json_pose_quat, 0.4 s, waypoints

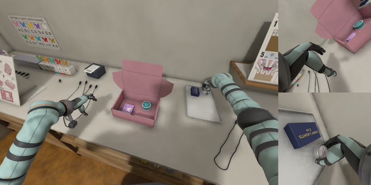R 664 -534 845, -3 -26 -97, 100 -10 0, 44, tips 13 11 105, 17 69 105, 3 67 105. L 495 210 940, 29 -14 -95, -86 40 -33, 70, tips 12 2 105, 17 -81 105, 4 -80 105. Base. Camera 147 -7 1369, 71 -6 -70, -7 -100 1
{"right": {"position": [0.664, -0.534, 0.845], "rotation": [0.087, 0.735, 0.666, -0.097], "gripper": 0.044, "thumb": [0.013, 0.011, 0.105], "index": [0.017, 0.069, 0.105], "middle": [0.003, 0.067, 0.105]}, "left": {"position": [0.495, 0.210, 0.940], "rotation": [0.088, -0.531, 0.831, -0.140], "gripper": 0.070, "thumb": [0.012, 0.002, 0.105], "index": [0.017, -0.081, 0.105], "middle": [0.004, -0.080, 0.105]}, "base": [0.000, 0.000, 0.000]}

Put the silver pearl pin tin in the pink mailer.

{"right": {"position": [0.642, -0.497, 0.895], "rotation": [0.093, 0.693, 0.709, -0.092], "gripper": 0.029, "thumb": [0.015, 0.031, 0.101], "index": [0.017, 0.057, 0.104], "middle": [0.004, 0.059, 0.104]}, "left": {"position": [0.496, 0.210, 0.940], "middle": [0.004, -0.081, 0.105]}}
